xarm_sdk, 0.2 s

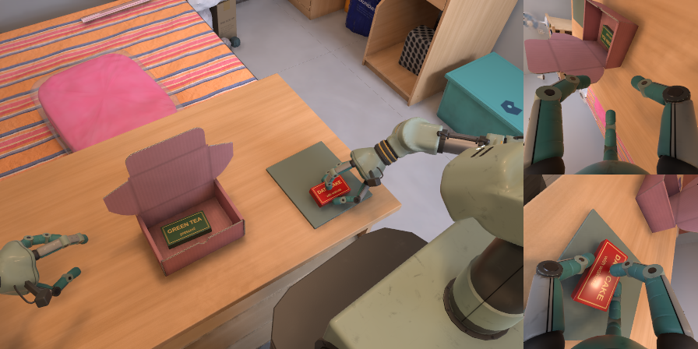R 435 -250 39, 28 74 -61, 92 -2 39, 34, tips 0 -35 146, 7 4 137, -23 24 145. L 557 337 171, 21 -78 -59, -68 32 -66, 68, tips 0 42 147, 36 -20 147, -37 -21 147. Base. Camera 28 287 943, 48 -37 -80, -59 -80 2
right.set_servo_cartesian([434.8, -250.0, 39.0, 147.4, -43.3, 112.1])
right.set_gripper_position(205)
right.move_thumb(0.0, -34.6, 145.9)
right.move_index(6.6, 3.8, 137.1)
right.move_middle(-22.8, 24.1, 144.6)
left.set_servo_cartesian([557.0, 336.8, 171.1, -131.9, -27.7, -142.3])
left.set_gripper_position(407)
left.move_thumb(0.0, 42.0, 146.8)
left.move_index(36.4, -20.4, 146.9)
left.move_middle(-36.5, -21.3, 146.9)
base.move(0.0, 0.0, 0.0)

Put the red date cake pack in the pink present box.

right.set_servo_cartesian([434.8, -249.0, 41.7, 147.5, -43.3, 112.1])
right.set_gripper_position(153)
right.move_thumb(0.0, -23.6, 142.9)
right.move_index(18.6, 10.8, 143.1)
right.move_middle(-22.8, 4.1, 142.6)
left.set_servo_cartesian([556.9, 336.8, 171.2, -131.8, -27.7, -142.3])
left.set_gripper_position(412)
left.move_thumb(0.0, 42.4, 146.8)
left.move_index(36.7, -20.5, 146.9)
left.move_middle(-36.7, -21.5, 146.9)
base.move(0.0, 0.1, 0.0)
